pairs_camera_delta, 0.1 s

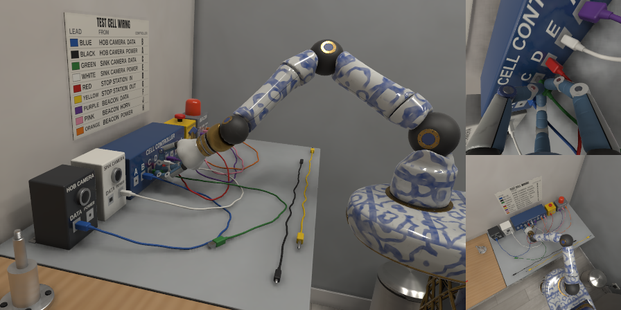R -205 43 1036, -83 43 35, 50 85 16, 6, tips 0 -6 141, 13 3 144, -12 3 144. Base. Camera 433, 7 -95 -32

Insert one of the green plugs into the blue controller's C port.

position x=-3 y=+0 z=+2 grip=+17 thumb thumb_x=+0 thumb_y=+18 thumb_z=-13 index index_x=-33 index_y=-14 index_z=-26 middle middle_x=+32 middle_y=-14 middle_z=-25 | base forward=+0 left=+0 turn_left=+0.0
